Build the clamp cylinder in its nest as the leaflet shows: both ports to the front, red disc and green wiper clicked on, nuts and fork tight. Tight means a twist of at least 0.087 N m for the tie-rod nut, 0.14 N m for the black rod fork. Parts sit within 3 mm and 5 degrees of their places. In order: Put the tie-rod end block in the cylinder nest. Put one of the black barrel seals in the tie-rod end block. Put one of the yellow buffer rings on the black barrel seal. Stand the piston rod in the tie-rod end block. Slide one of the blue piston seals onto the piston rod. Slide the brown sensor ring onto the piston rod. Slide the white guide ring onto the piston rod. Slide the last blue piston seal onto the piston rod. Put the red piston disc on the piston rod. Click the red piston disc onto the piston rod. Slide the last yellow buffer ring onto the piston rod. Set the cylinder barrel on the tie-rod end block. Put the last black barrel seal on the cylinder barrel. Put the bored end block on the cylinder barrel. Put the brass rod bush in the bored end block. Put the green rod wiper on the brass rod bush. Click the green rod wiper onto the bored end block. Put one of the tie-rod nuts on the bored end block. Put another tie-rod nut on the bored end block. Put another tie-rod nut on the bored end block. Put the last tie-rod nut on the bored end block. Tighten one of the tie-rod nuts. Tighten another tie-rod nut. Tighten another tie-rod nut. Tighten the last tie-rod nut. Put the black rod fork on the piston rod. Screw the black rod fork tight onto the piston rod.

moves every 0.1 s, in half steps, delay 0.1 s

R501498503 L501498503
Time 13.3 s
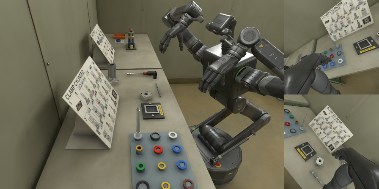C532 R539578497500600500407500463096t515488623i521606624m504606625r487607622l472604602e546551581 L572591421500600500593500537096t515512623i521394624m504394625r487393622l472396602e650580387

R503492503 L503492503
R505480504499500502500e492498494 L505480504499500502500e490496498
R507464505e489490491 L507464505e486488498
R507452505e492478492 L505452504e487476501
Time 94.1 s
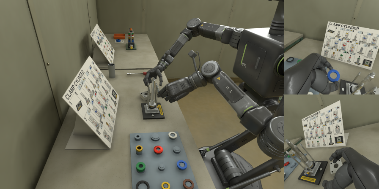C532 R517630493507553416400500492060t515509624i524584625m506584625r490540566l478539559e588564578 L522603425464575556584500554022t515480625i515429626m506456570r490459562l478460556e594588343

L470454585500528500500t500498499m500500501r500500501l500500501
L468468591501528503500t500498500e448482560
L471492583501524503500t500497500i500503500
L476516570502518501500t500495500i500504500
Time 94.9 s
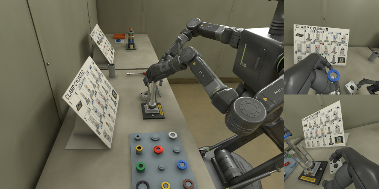C532 R517630493507553416400500492060t515509624i524584625m506584625r490540566l478539559e588564578 L512597454482575564596500528022t515479624i515429626m507456570r490459562l479460556e578586361

Lt500498500m500500501r500500501l500500501
Lt500498500
Lm500500502r500500502
Lt500497500
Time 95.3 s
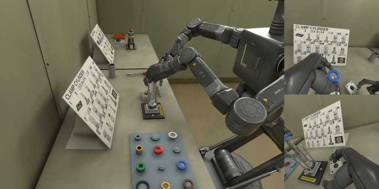C532 R517630493507553416400500492060t515509624i524584625m506584625r490540566l478539559e588564578 L512597454482574564596500528023t515480624i515429625m507456571r490459563l479460557e578586361

L503498497t500496500i500503500
L504498495i500504500m500500499r500500499
Li500503500
Lt500498499
hold
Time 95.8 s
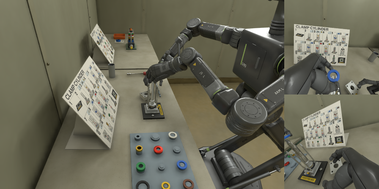C532 R517630493507553416400500492060t515509624i524584625m506584625r490540566l478539559e588564578 L512597453481574564596500528022t515480625i515429626m507456570r490459563l479460557e578586361

Lm500500501r500500501
L503500499t500498500i501502499l500501501
L505514498
L505534498500502500500m499500501r500500501
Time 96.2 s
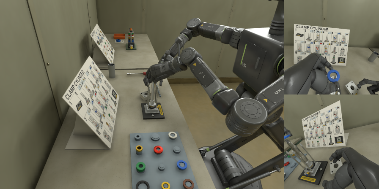C532 R517630493507553416400500492060t515509624i524584625m506584625r490540566l478539559e588564578 L512598453481574564596500528023t515481624i515429625m507456571r490459564l479461557e578586361

L503558497t500496500i500503500
L502578496t500494499i500504500m500500499r500500499l501500499e517536496
L503590497m500500498r500500498l501499498e519542497
L503592499t500496499i500505499e520544500
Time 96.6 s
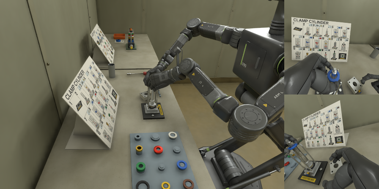C532 R517630493507553416400500492060t515509624i524584625m506584625r490540566l478539559e588564578 L512611453482574564596500527022t515479624i515429626m506456571r490459564l479461557e581592360

L503594499t500498500i500504499e522548505
L503588499e521544507
L503556499t500498500i500503500m500500501l500500501e514528504
Li500502500r500500501
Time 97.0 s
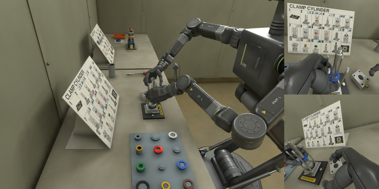C532 R517630493507553416400500492060t515509624i524584625m506584625r490540566l478539559e588564578 L512629453482574564596499527023t515480625i515429625m506456570r490459562l479460556e585601361

L503500499m500500502
L503498497t500498500r500500502l500501501
hold
L502500496m500500501l500500501
L501506498497498501500
L501508498m500500501
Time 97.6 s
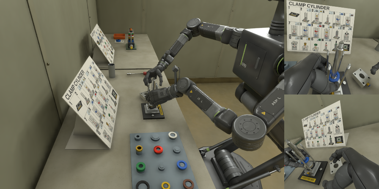C532 R517630493507553416400500492060t515509624i524584625m506584625r490540566l478539559e588564578 L512630453482574565596500527023t515480625i515429626m506457572r490459564l479461558e586602361

L503506499
L502504496
L502504496
L501502498r500500501
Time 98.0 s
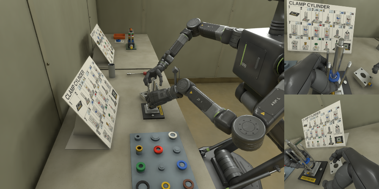C532 R517630493507553416400500492060t515509624i524584625m506584625r490540566l478539559e588564578 L512632453481575563596500528023t515480625i515429626m506457572r490459564l478460558e586603361

L503500499t500499500
hold
hold
hold
